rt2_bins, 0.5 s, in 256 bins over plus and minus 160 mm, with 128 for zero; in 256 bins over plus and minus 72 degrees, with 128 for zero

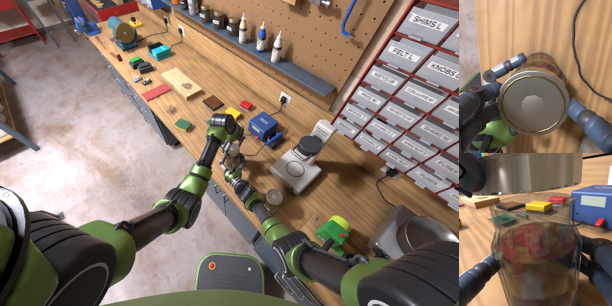R 636 31 66, 99 9 -14, 9 -100 0, 69, tips 0 -41 145, 12 45 146, -12 45 146. L 637 28 150, -4 4 -100, 68 -73 -5, 62, tips 0 39 145, 12 -41 147, -12 -40 147. Camera 106 6 919, 55 4 -84, 8 -100 0

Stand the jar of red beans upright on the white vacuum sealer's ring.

0 128 128 128 128 128 128 146 128 128 128 128 128 128 128 128 128 129 126 113 128 128 128 158 128 128 128 128 128 128 128 128 128
